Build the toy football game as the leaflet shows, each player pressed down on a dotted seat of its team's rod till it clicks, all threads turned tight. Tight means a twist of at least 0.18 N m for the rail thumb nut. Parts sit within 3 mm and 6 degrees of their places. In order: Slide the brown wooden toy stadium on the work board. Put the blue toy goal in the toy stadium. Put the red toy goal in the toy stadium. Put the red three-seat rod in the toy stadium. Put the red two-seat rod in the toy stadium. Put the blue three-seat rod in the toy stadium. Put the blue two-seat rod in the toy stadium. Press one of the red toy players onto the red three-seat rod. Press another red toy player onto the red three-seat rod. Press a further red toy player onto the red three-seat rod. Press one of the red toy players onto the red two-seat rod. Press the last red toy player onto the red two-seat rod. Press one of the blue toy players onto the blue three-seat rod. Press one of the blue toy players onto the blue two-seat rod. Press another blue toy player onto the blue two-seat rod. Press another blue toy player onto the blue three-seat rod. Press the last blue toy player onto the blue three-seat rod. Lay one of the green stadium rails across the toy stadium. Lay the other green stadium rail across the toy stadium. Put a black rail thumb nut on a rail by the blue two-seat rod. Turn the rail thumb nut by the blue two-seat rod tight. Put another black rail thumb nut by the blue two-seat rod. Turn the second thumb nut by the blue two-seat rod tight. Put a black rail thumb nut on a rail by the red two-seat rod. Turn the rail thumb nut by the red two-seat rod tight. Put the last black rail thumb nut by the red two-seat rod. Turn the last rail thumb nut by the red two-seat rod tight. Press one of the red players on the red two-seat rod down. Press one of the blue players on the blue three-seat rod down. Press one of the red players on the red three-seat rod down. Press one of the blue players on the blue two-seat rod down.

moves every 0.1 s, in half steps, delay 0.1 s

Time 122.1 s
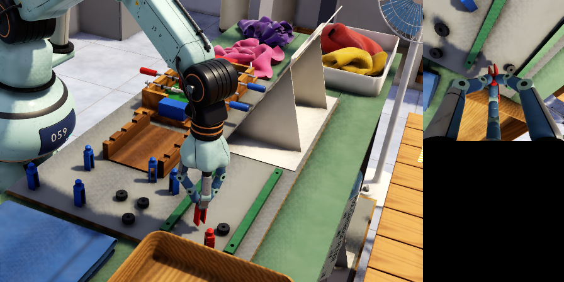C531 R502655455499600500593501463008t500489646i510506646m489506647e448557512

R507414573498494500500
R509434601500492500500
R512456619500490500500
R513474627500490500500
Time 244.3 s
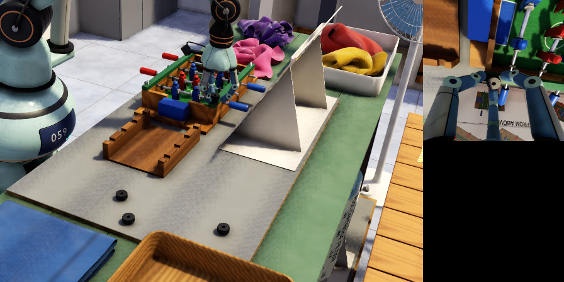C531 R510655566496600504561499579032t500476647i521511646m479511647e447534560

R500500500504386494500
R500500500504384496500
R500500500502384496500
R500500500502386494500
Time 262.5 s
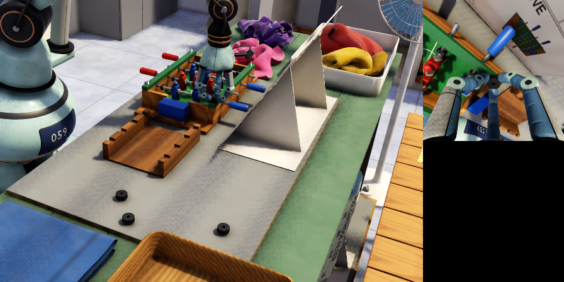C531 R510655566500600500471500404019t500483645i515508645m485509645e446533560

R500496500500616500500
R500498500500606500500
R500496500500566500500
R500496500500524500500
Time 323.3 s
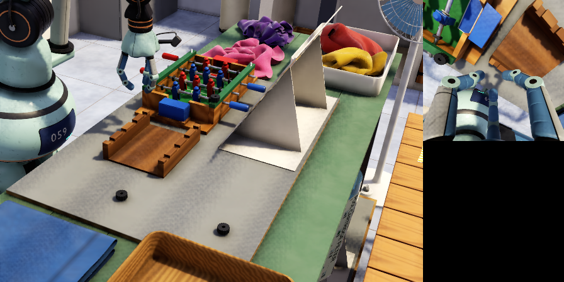C531 R461645554500600502475502403037t500473647i523513647m477513647e406515558

R496500365496454502500
R496500365496454500500
R496502365496454500500
R493506367496456500500
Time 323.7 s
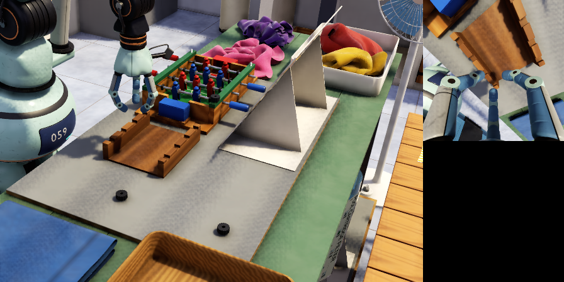C531 R460645525500600502507502400037t500473647i523513647m477513647e411516554

R493510367498458500500
R495522369498460502500
R497538375496462502500
R498564394496466500500
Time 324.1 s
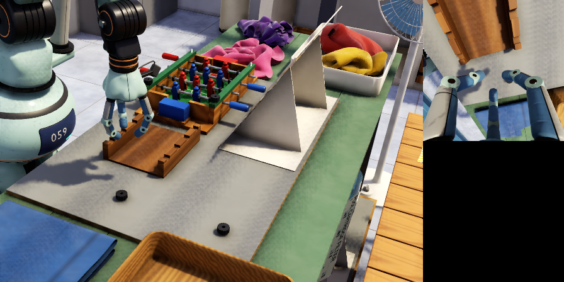C531 R459647497500600502538502407037t500473647i523513647m477513647e419521541

R496582417498472500500
R497580452498482500500
R500566478496490500500
R500536494
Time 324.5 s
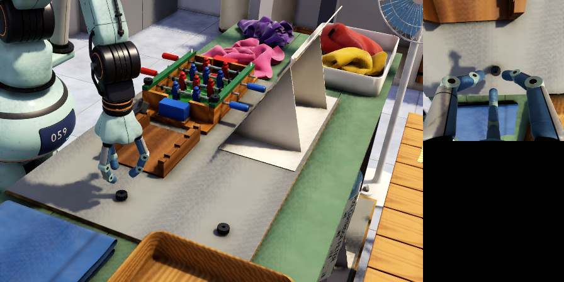C531 R458662479500600502556502417037t500473647i523513647m477513647e428532525

R500512500498498500500
hold
R500502500
hold
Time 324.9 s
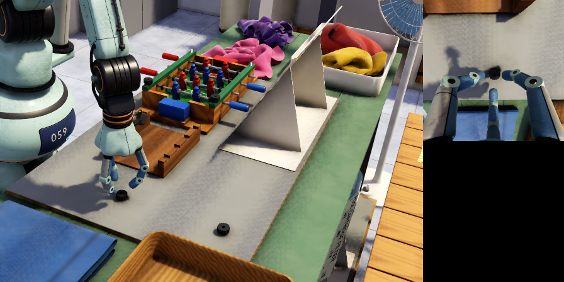C531 R458666479500600500558501418037t500473647i523513647m477513647e430534522

hold
R500508500
R502518500
R502522500
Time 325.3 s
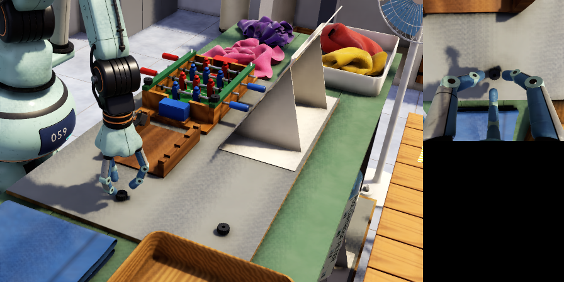C531 R458667478500600500558500418037t500473647i523513647m477513647e430534522

R502522500500498500500
R502520500
R502518498
hold
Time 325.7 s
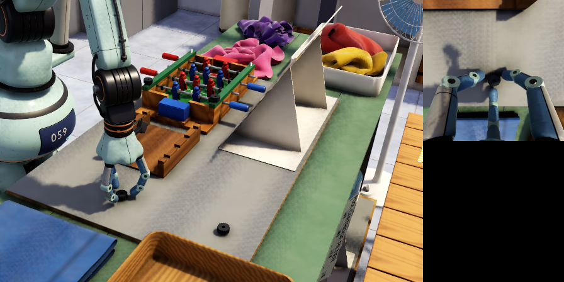C531 R459672479499600500559501419037t500473647i523513647m477513647e433537520

hold
R500500502
hold
Rt500506500i495497500m505497500
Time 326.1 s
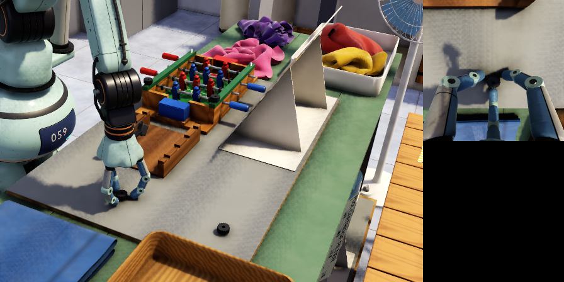C531 R459673478500600500559500419037t500473647i523513647m477513647e433538519

hold
Rt500506500i495497500m505497500
Rt500506500i495497500m505497500
Rt500506500i495497500m505497500
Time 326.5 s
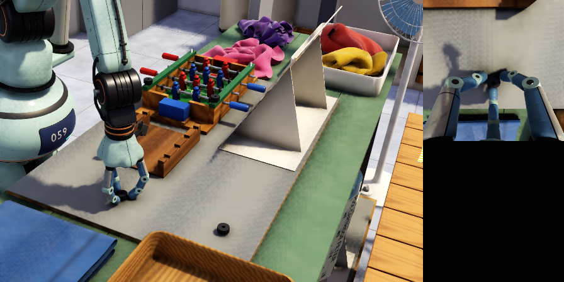C531 R459673479500600500559500419026t500479647i518511647m482510647e433538519

Rt500501500i497498500m503498500
Rt500508496i489494494m511494494
Rt500516491i480488487m521488487
Rt500522487i473484480m527485480
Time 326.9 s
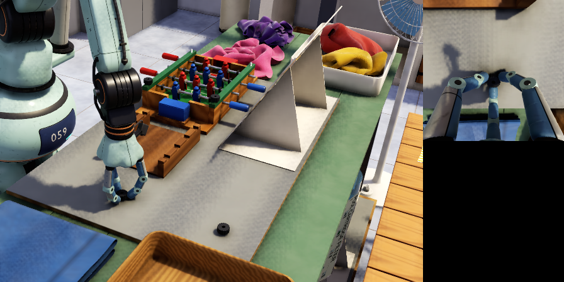C531 R459673479500600500559500419021t500481647i516509648m484509648e433538519

Rt500521488i474485481m526485481
hold
Ri474485482m525487483
hold
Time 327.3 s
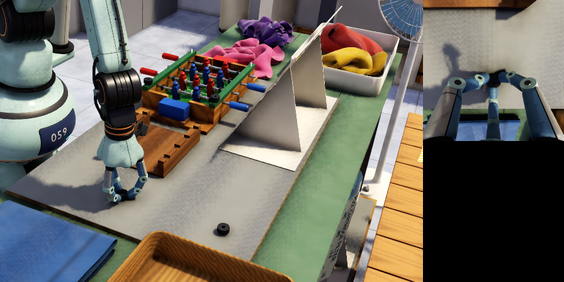C531 R459673479500600500559500419018t500483646i516509647m485508646e433538519

hold
R500478500500498500500
R500454502500492500500
R501428514500478500500
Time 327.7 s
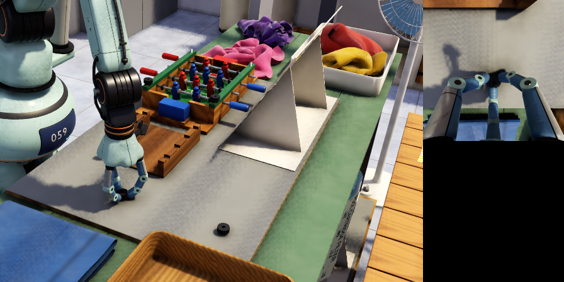C531 R459671478500600500559500419018t500483646i516509647m485508646e432537520

R506412530500460500500
R512410561500444500500
R516426589502432502500
R520446610502422502500
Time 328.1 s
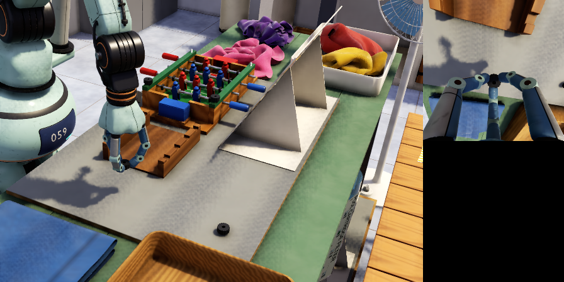C531 R460654485500600500579500438018t500483646i516509647m485508646e425527532

R524468620502416500500
R525484626502410500500
R523496626502406500500
R523500624502400500500
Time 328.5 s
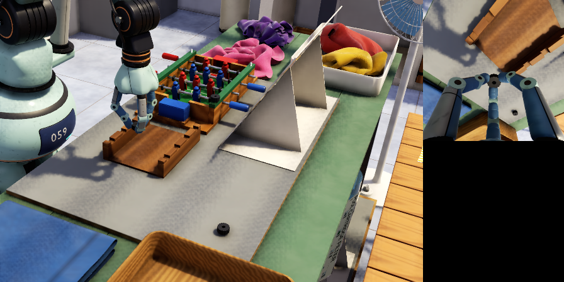C531 R465646510499600499600501495018t500484646i516509647m486508646e418519547

R523500622502398500500
R524500620502398500500
R524502620502398500500i474484481m525488483
R524502618502398500500
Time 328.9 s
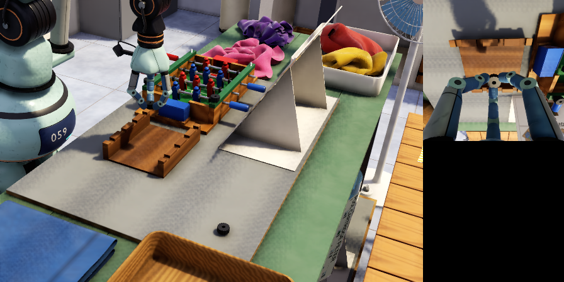C531 R470646537499600499576501565018t500484646i516509647m486508646e415517554

R522502616504396500500
R522502612504398500500
R522502614502396500500
R522500616502396500500
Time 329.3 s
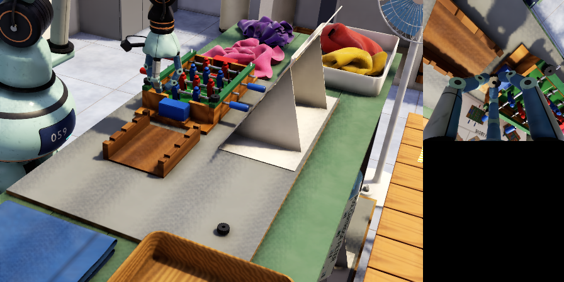C531 R475646561500600499511501599018t500484646i517508647m487509646e417518558

R524500618504396500500t500519490i472485481m523487485
R524502620504398500500
R523502622502398500500
R523502624502400500500
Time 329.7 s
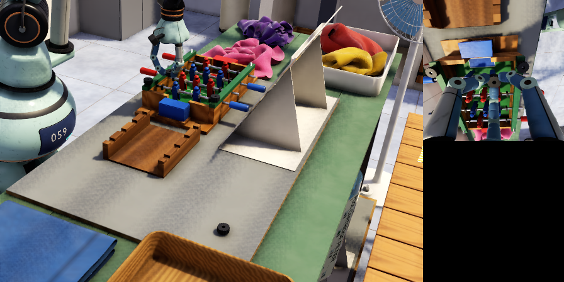C531 R479646586500600499438501579018t500484646i517508647m487509646e424520564

R525502626502400500500
R525502628502404500500
R525502628502410500500
R525502630502416500500
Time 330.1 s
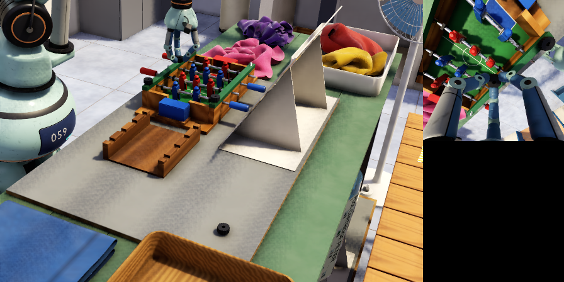C531 R485646616500600498400500508018t500484646i517509647m487509646e434526579

R525504628502422500500
R523506624504432500500
R522510616504444500500t501519490i471486481m523486485
R516520585502462500500
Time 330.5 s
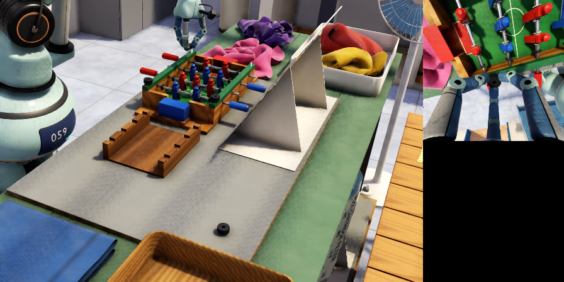C531 R490646642500600499410499456018t500484646i517509647m487509646e441534594

R510528553502476500500
R504520522t501519490i471485480
hold
hold
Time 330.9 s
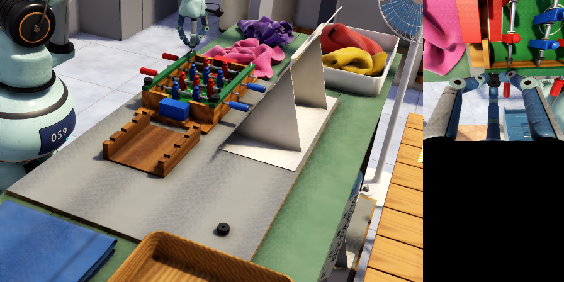C531 R492650652500600499418499443018t500484646i516509647m486508646e443539599

R500500500
hold
R500504502
R500508502498500498500
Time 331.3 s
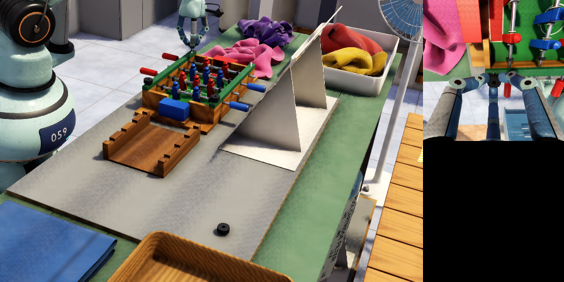C531 R492651652500600500418500443018t500484646i516509647m486508646e443539599

R500508500
R500508500
R500510500
R500508500
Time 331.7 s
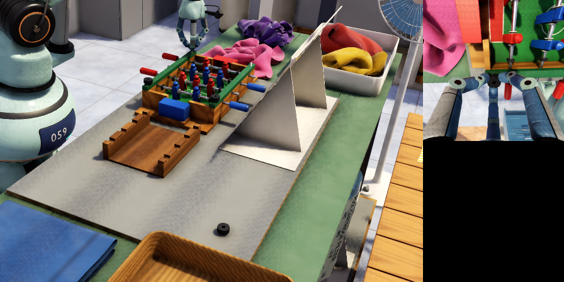C531 R492653652501600499418500443018t500484646i516509646m486508646e444539600

Rt501519490i472484480m525488485
R500502500
hold
hold
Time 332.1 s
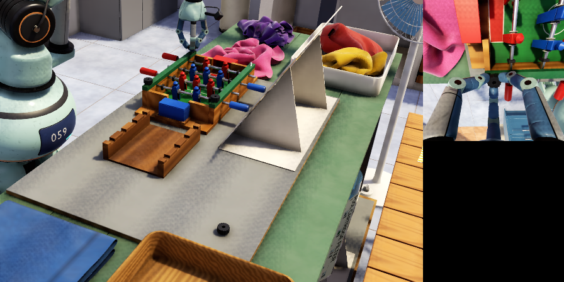C531 R492653652501600499418500443018t500484646i516509646m486509646e444540600

hold
R500502500
R500504500
R500504500500504500500t501518490m524487484
R502502500500522500500
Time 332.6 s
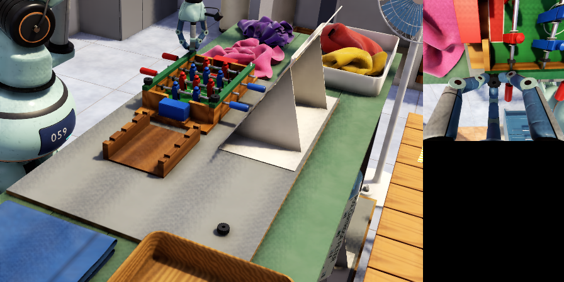C531 R492654652501600499417500444018t500484646i516509646m486509646e444540600

R502502500500546500500t501518490
R502502500500576500500t501518490
R502502498502600498500t501518490
R502502498502612498500t501518490
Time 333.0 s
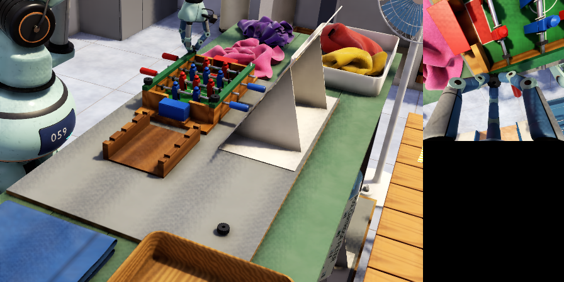C531 R492654652500600499401500483018t500484646i516509646m486509646e444540601

R502502498500614500500t501518490
R502502498500614500500t501518490
R502502498500614500500t501518490
R500502498500616498500t501518490i471485480
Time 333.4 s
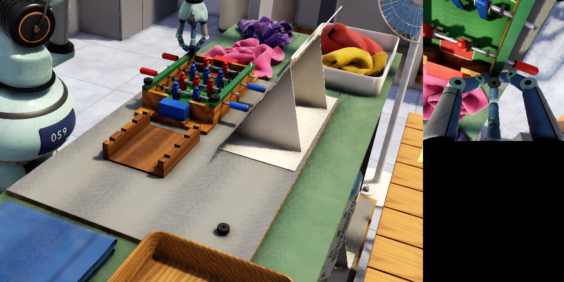C531 R492654652501600499423501563018t500484646i516509646m486509646e444540600

R500502498500614498500t501518490
R500502498502616498500t501518491
R500502498502614500500t501518491
R500502498500614500500t501518491
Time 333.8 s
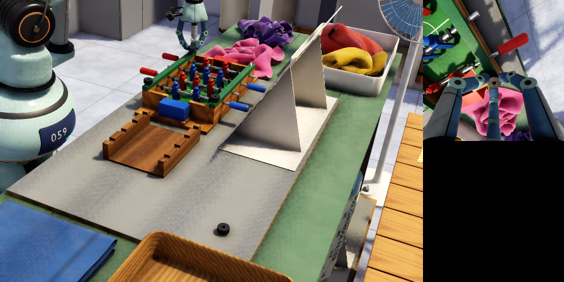C531 R492654652501600499497501600018t500484646i516509646m486509646e444540600

R500502500500614500500t501518490
R498502500500614498500t501518490
R498502500500616498500t501519490
R500502500502614500500t501519490
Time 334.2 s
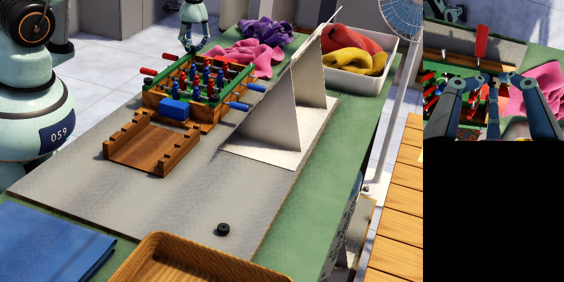C531 R492654652501600499574500567018t500484646i516509646m486509646e444540600

R500502500502614500500t502518490
R500502500500614498500t502519490m524487485
R500502502500614498500t502519490
R500502502500614500500t502519490
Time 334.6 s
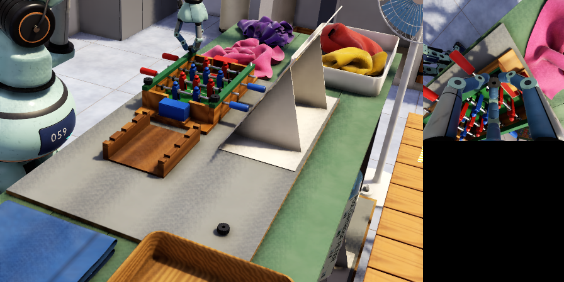C531 R492654652501600499599499488018t500484646i516509646m486508646e444540600

R500502502502616500500t502518490
R500502502500614498500t502518490
R500502502500616498500t502518491
R502502502502616500500t502518491
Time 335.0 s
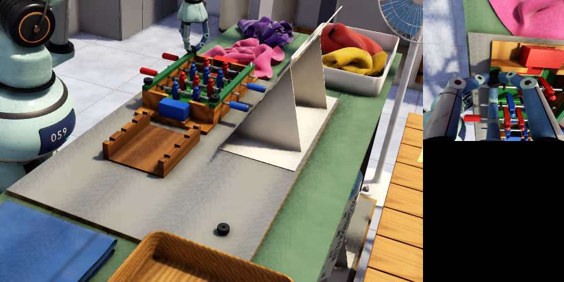C531 R491654652501600499556499417018t500484646i515509646m486508646e444540600

R502502502502616500500t502518491
R502502502500614498500t502518491
R502502502500608498500t502518490
R502502500500568500500t502518491
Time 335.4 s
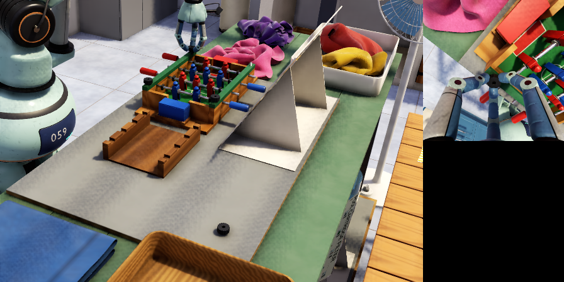C531 R491654652501600499474499403018t500484646i515509646m485508646e444540600

Rt502518491
R500502500500504500500t502518491
Rt502518491
Rt502518491
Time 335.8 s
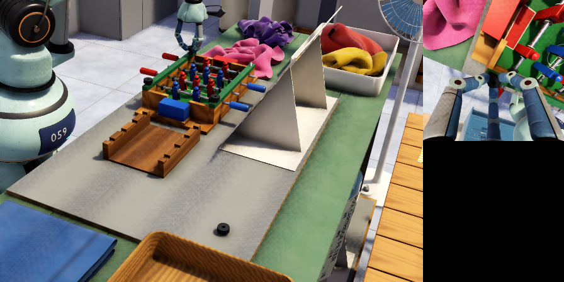C531 R491654652500600499455499411018t500484646i515509646m485508646e444540600

R502502500500498500500t501514493i478488486m519490489
R502502500500496500500t500505498i492496496m507497497
R500502500500490500500t500499500i501500500m499500500
R500502500500474500500t500497500i503501500m498501500
R500502500500452500500t500495500i504502500m496502500
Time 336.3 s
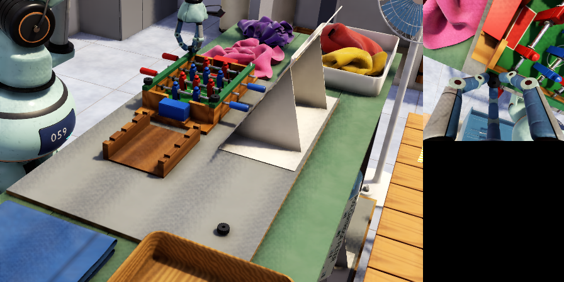C531 R491654652500600499458499409021t500483646i516510647m484509647e444540600

R502502500500422500500t500494500i504502500m495503500
R502500500500396500500t500496500m496503500
R500500500498386500500m498502500
R500500500498386500500
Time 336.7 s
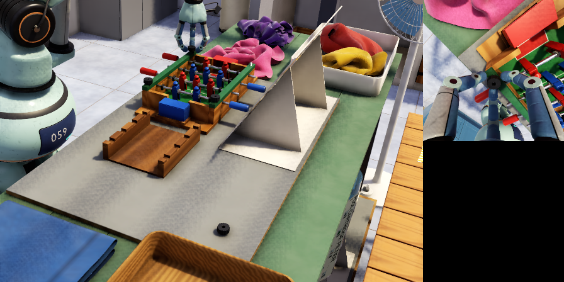C531 R492654652501600499511499401031t500476646i520512647m479511647e444540600

R500500500500386502500
R500500498500384502500
R500500498500386500500
R500500500498386500500
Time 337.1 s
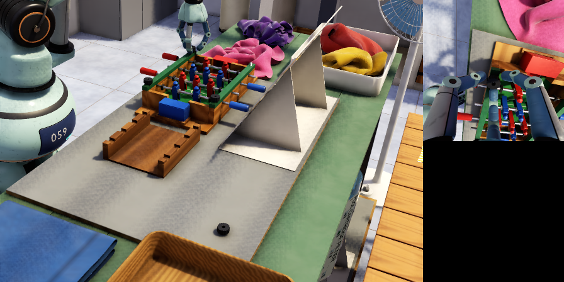C531 R492654652501600499583499444033t500476646i521513647m479512647e444540600

R502500500498386502500
R502500500498382502500
R500500500500384502500
R498500500500384502500
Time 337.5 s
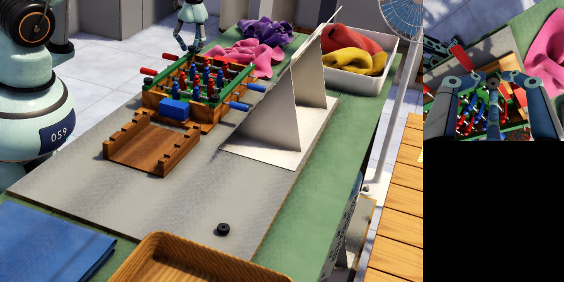C531 R492654652501600499597500526033t500476646i521513647m479512647e444540600

R500500500500384500500
R500500500500386500500
R500500500498384500500
R500500500498386500500
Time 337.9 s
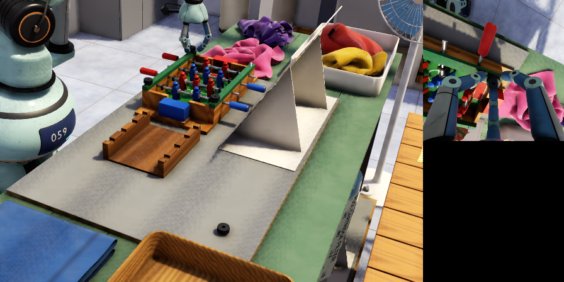C531 R492654652501600499543500590033t500476646i521513647m479512647e444540600

R500500500498384502500
R500500500500386502500
R500500500500384500500
R500500500500384500500
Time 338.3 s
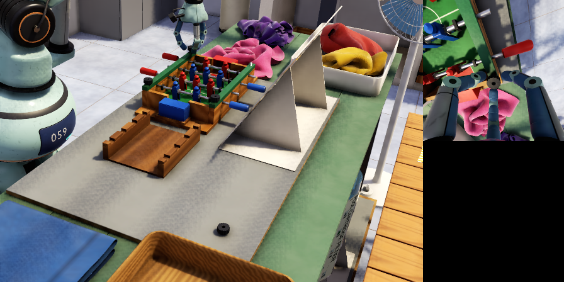C531 R492654652500600499460501592033t500476646i521513647m479512647e444540600

R500500500498384500500
R500500500498386500500
R500500500498384500500
R500500500500386502500
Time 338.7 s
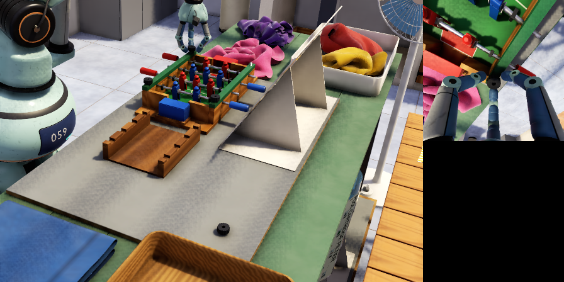C531 R492654652501600499404501528033t500476646i521513647m479512647e444540600

R500500500500386502500
R500500500500392500500
R500500500500432500500
R500500500500474500500
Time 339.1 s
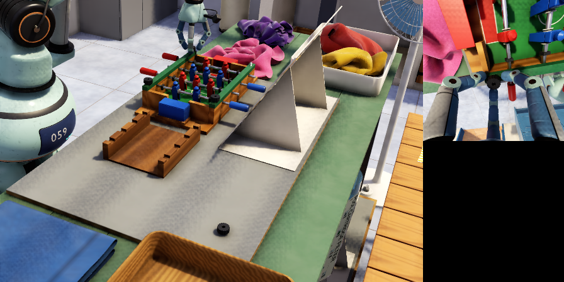C531 R492654652501600499414500448033t500476646i521513647m479512647e444540600

R500500500
hold
Rt500504500i496497500m504497500
R500500500500502500500
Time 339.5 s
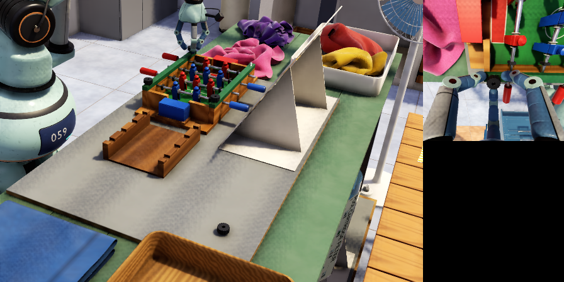C531 R492654652501600499421500439032t500476646i521513647m479512647e444540600

R500500500500504500500t500504500i496497500m504497500
R500500500502506500500t500499500i499499499m501500499
R500500500502510500500t500505498i492496496m508496496
R500500500500528500500t500512495i484491492m516491492
